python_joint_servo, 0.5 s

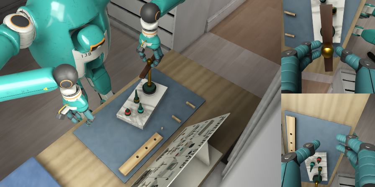R joints 79 80 -58 119 96 -91 -139, 404 -273 222, 0 0 -100, -96 -28 0, 32, tips 0 -25 145, 12 24 147, -12 24 146. L joints 92 55 -62 117 -84 96 -86, 390 110 242, -1 -1 -100, -98 -22 1, 28, tips 0 23 145, 12 -22 146, -12 -22 146. Torso joints 470. Base. Camera 915 -479 980, -45 45 -77, 73 69 -2
right.servo_j([1.383, 1.403, -1.021, 2.072, 1.682, -1.587, -2.430])
right.gripper.move(0.032)
right.move_thumb(0.000, -0.025, 0.145)
right.move_index(0.012, 0.024, 0.147)
right.move_middle(-0.012, 0.024, 0.146)
left.servo_j([1.605, 0.962, -1.086, 2.038, -1.458, 1.676, -1.494])
left.gripper.move(0.028)
left.move_thumb(0.000, 0.023, 0.145)
left.move_index(0.012, -0.022, 0.146)
left.move_middle(-0.012, -0.022, 0.146)
torso.move(0.470)
base.move(0.000, 0.000, 0.000)

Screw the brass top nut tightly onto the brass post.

right.servo_j([1.385, 1.404, -1.019, 2.074, 1.683, -1.587, -2.429])
right.gripper.move(0.033)
right.move_index(0.012, 0.024, 0.146)
left.servo_j([1.633, 0.973, -1.117, 2.042, -1.452, 1.647, -0.411])
left.gripper.move(0.029)
left.move_thumb(0.000, 0.024, 0.146)
left.move_index(0.012, -0.023, 0.146)
left.move_middle(-0.012, -0.023, 0.146)
